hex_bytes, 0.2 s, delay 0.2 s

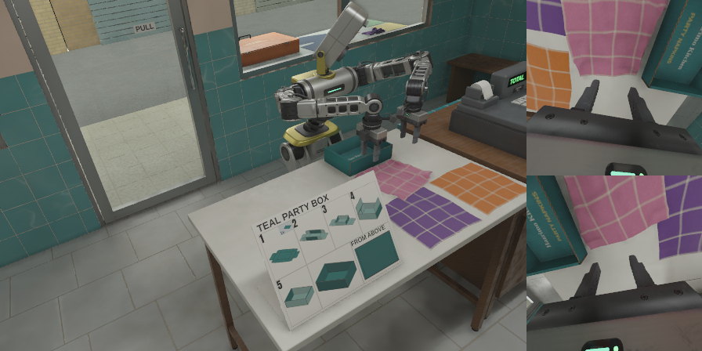R 332 750 1259, 0 100 1, 50 1 -87, 52. L 512 749 1367, 0 100 0, -49 0 87, 52. Base. Camera 1732, -6 54 84, 99 10 0

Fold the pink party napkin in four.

8958C098C7FE80375386E7F07B598E80180173C870800800800
